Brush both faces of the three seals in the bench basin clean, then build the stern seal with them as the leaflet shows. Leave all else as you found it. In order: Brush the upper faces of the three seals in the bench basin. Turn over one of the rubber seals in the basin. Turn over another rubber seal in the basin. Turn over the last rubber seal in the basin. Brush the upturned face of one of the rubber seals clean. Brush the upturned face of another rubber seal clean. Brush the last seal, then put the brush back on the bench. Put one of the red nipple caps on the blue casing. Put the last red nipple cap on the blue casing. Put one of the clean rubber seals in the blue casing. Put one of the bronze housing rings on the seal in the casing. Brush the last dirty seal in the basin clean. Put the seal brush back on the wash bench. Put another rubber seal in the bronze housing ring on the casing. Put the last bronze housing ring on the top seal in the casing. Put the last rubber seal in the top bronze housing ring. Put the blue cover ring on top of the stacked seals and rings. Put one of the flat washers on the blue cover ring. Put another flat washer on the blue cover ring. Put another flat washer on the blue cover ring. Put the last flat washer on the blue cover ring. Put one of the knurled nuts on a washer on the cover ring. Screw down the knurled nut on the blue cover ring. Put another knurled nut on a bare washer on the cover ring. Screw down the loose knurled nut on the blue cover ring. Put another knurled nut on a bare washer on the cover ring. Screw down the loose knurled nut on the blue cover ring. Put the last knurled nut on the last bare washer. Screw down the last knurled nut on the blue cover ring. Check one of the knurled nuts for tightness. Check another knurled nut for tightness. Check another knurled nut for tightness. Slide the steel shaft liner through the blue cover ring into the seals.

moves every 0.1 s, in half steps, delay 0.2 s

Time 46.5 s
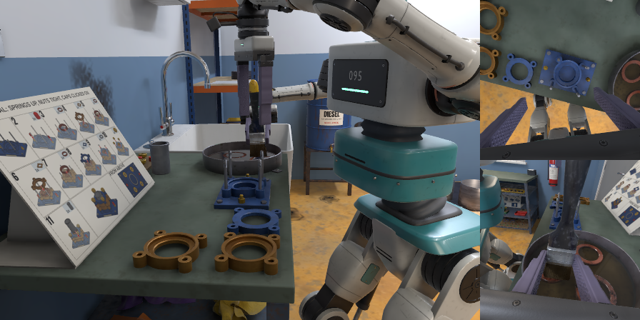C516 R511568540492543410401505511050e591533601 L506538461500600500470500595128e538482394

R469502505501498513500
R429502507501498501500e432506527
R422504509502500490500e415500530
R477504502500502486500e467492512
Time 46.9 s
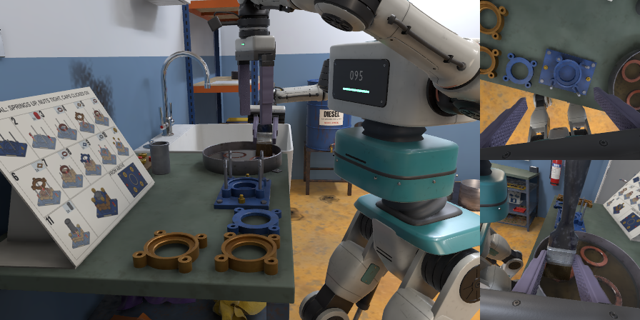C516 R515568541490542410401497510050e598534598 L506537461500600500470500595128e538482394

R544502497500504486500e536492491
R578502491500502497500
R572504491501500510500
R523504498503498514500
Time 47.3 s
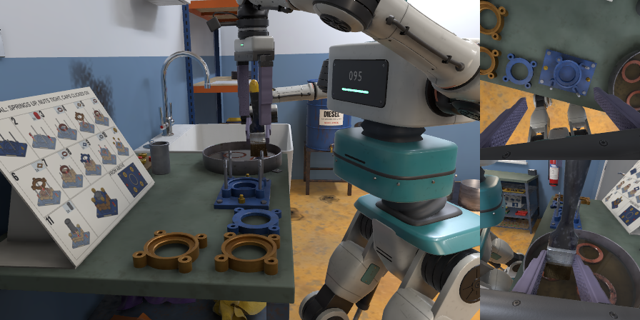C516 R513568541492543410401505511050e591533601 L506537461500600500470500595128e538483394

R470502504503498511500
R428502509501498501500
R421504510500500492500
R477504502500502486500e469496511
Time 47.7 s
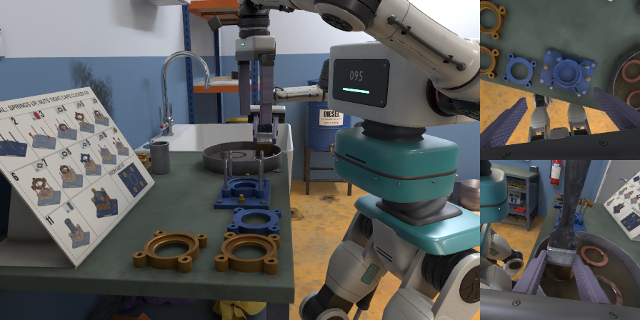C516 R516568541489543410401497510050e598535598 L506537461500600500470500595128e538483394

R545502495500504486500e538500488
R578502491500502497500e577504473
R571504493503500509500
R523504498503498514500
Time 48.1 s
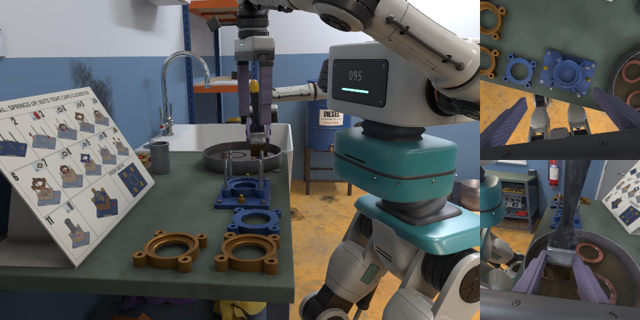C516 R513568541492542410401505511050e591534600 L506537461500600500470500595128e538482394

R472502502501498513500
R429502507501498501500
R421504510502500490500
R477504502500502486500e467492512
